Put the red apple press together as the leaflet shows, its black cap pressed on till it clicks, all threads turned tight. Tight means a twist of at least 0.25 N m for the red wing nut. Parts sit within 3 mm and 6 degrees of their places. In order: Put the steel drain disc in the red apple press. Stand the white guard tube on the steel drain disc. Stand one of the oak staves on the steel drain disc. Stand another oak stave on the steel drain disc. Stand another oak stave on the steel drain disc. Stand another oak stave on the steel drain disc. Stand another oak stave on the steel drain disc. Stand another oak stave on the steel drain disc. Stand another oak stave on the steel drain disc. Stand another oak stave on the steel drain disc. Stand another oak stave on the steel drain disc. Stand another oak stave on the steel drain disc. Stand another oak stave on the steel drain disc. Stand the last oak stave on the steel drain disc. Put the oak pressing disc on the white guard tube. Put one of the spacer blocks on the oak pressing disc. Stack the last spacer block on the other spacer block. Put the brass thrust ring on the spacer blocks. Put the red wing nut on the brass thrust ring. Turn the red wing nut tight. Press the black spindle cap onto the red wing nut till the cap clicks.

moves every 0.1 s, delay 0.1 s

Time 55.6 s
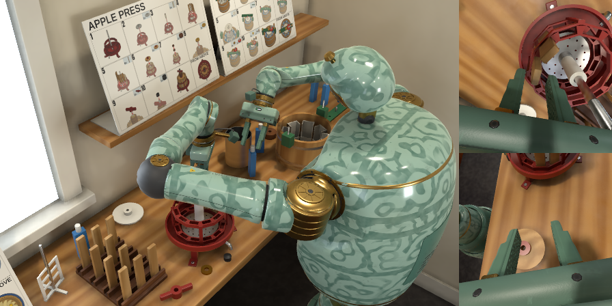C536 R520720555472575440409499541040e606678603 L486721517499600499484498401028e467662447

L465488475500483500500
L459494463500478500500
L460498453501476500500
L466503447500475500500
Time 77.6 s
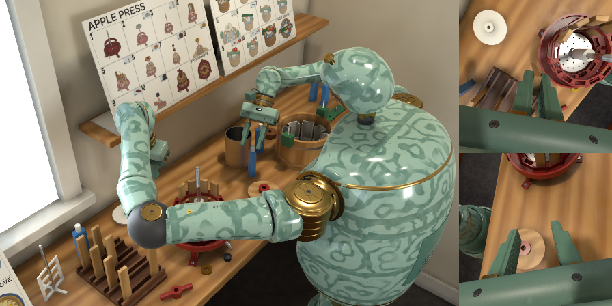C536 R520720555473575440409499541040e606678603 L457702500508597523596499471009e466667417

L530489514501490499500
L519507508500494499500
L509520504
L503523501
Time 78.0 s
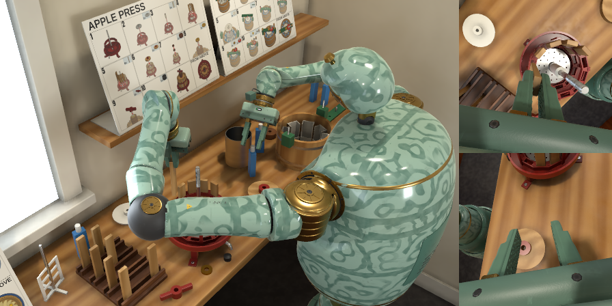C536 R520720555472575440409499541040e606678603 L468700505505597525599499483009e466666421

L500516499
hold
L501500500
hold
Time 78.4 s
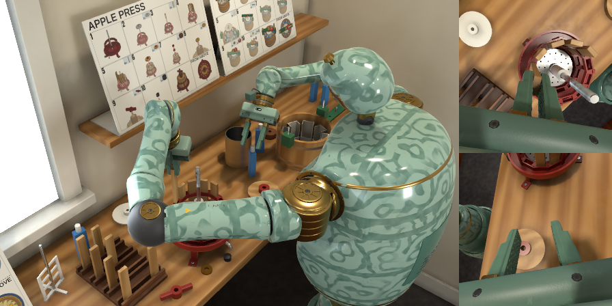C536 R520720555472575440409499541040e606678603 L468706505506597525599499483009e466669420

hold
hold
L500503499
L500508499
L500511500
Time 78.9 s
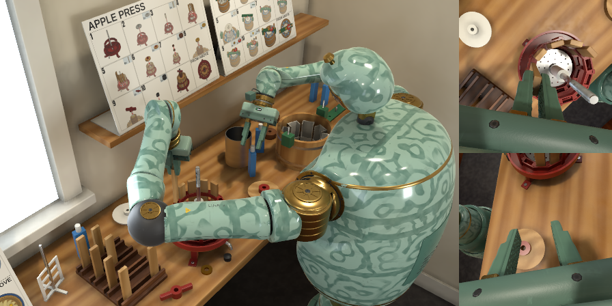C536 R520720555472575440409499541040e606678603 L468706505506597525598499483009e466670420

L500511500
hold
hold
hold
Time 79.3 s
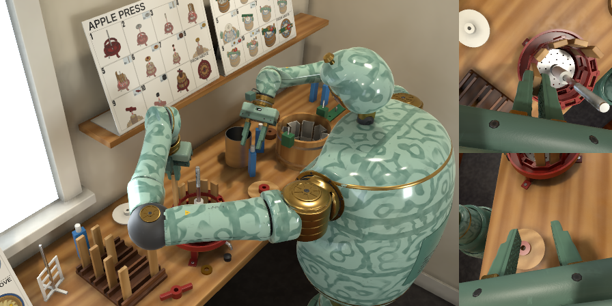C536 R520720555472575440409499541040e606678603 L468710505506597525598499483009e466672420

L500515499
L500529499
L500534500
L501529500
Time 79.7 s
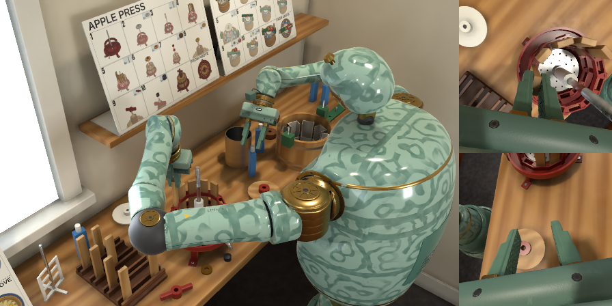C536 R520720555472575440409499541040e606678603 L468718505506597525598499483009e466674419

L501524500
L500519499
L500510499
hold
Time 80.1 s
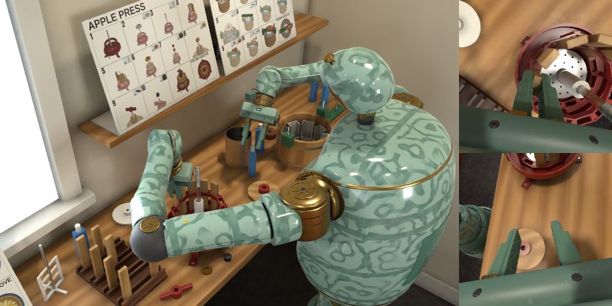C536 R520720555472575440409499541040e606678603 L468728505506597525598499483009e466679418

hold
L501500500500500500519
hold
hold
hold
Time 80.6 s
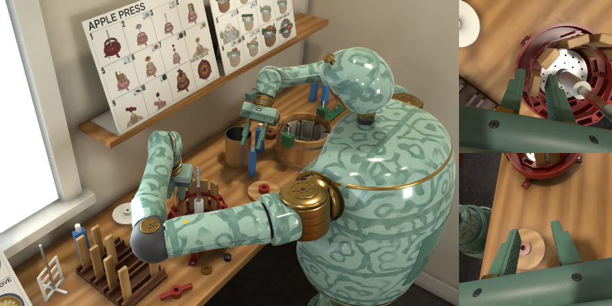C536 R520720555472575440409499541040e606678603 L468728505506597525598499483028e466680418

hold
hold
hold
L500486500
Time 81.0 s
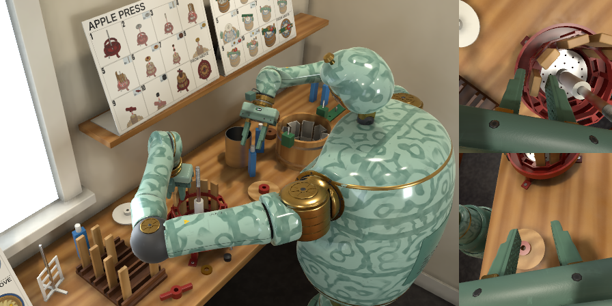C536 R520720555472575440409499541040e606678603 L468728505506597525598499483028e466680418

L499473499
L496471496500501501500
L490480491498503501500
L477491481496508502500
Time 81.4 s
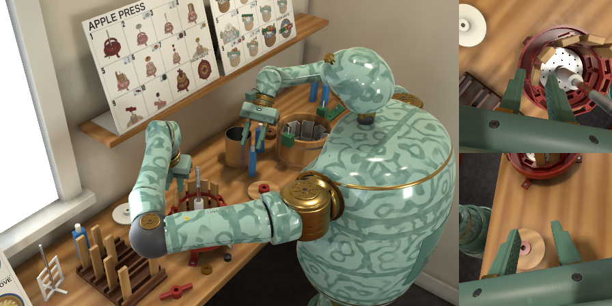C536 R520720555472575440409499541040e606678603 L467719504505597524598499482028e466676418

L465500471494512504500
L456506462493516505500
L451507458492517505500
L449508457491518504500
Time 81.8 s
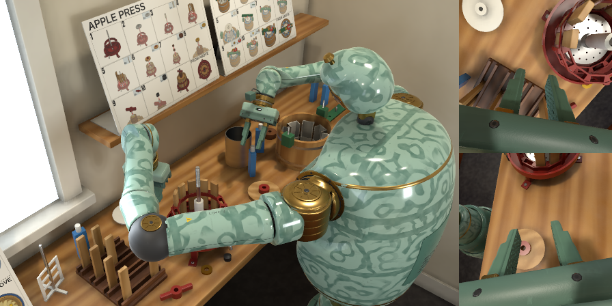C536 R520720555472575440409499541040e606678603 L452719491504599516593502464028e467672413

L450508458491518504500
L455508462491516503500
L463510468493513503500
L476516480495509502500
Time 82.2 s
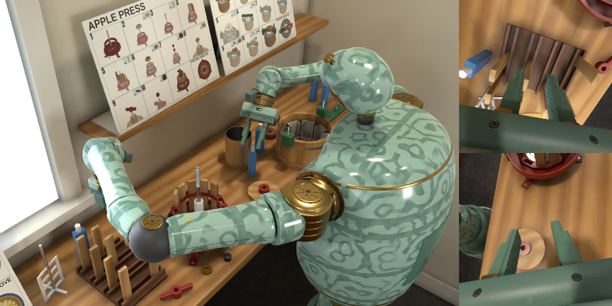C536 R520720555472575440409499541040e606678603 L430723473502600503580500441028e468670410

L487521489497505501500
L495515496
hold
L501500500500500501500
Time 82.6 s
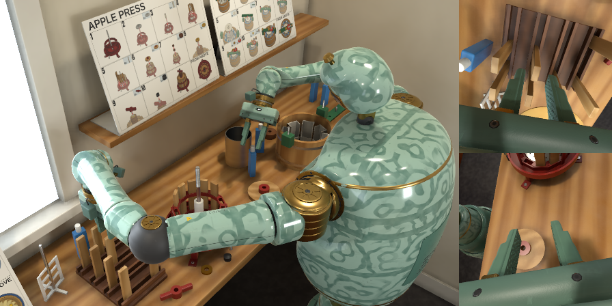C536 R520720555472575440409499541040e606678603 L427729471502600500578498437028e468672411

hold
hold
hold
L500508500
L500517500500501500500
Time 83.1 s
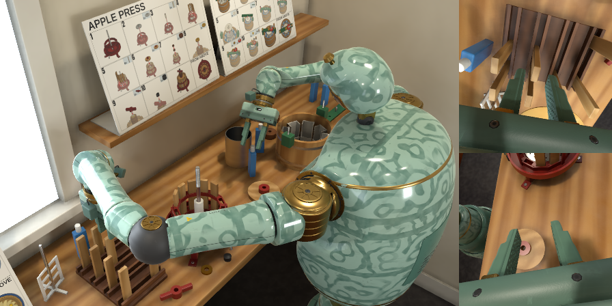C536 R520720555472575440409499541040e606678603 L427729471501600500578499437028e468672411

L500522500
L500520500500501501500
L501512499
hold
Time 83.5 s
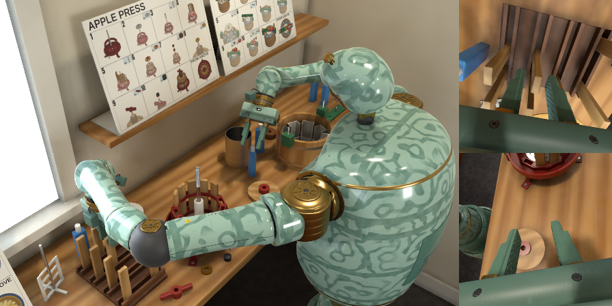C536 R520720555472575440409499541040e606678603 L427737471501600500577499436028e468675411

L501500500500500500500
L500500500
hold
L500499500500500500472
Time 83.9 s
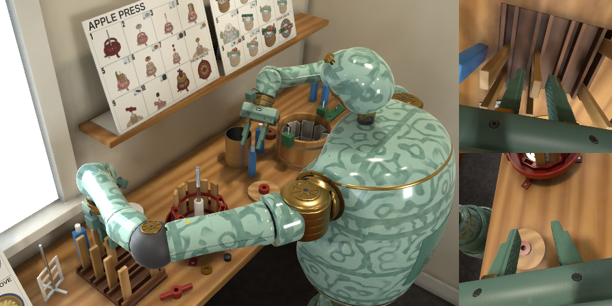C536 R520720555472575440409499541040e606678603 L427738471501600500577499436028e468675411

hold
hold
hold
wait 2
L501486499
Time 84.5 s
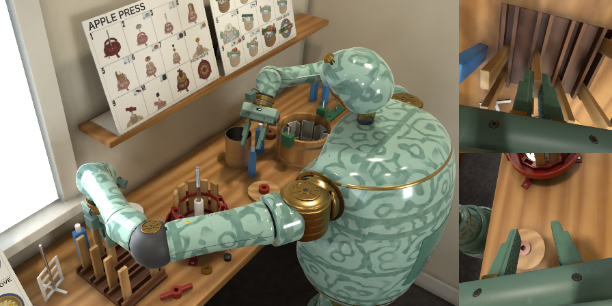C536 R520720555472575440409499541040e606678603 L427738471501600500577499436009e468675411

L502472500500499500500
L509466504500494500500
L518468510500488500500
L529468518500480500500
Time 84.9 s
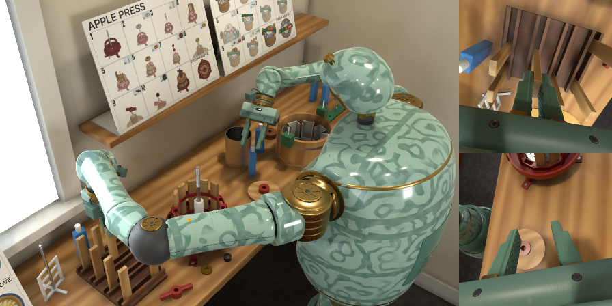C536 R520720555472575440409499541040e606678603 L429728472500600500580499440009e468672410

L539467524500472499500
L545465527500468499500
L546464527500467499500
L547464528500467499500
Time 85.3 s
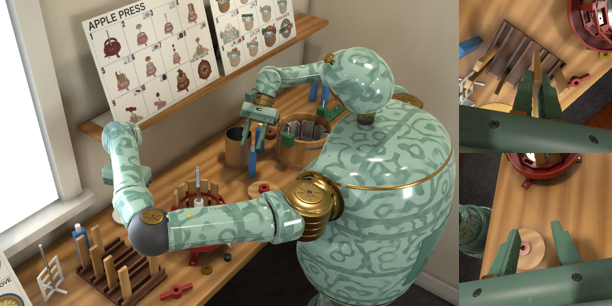C536 R520720555473575440409499541040e606678603 L445714482500600500597500476009e467668412

L546465528500468499500
L542469525500471499500
L536475521500474499500
L526491515500481499500
